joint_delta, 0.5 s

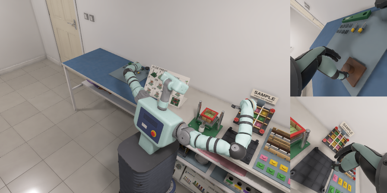R joints -7 107 52 105 130 -95 51, 458 -399 313, 0 0 -100, 100 8 -1, 17, tips 13 24 105, 20 54 105, 5 54 105. L joints 79 100 -95 58 100 -64 89, 430 780 80, 0 0 -100, -8 -100 0, 48, tips 13 -9 105, 18 -69 106, 4 -70 105. Torso joints 160. Base. Camera -709 -705 1240, 53 59 -61, 76 -65 3

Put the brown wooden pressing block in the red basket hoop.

R500500500500500500500501t500500500 L461478489499489548518501t500500500i500499500m500500500 B500500500
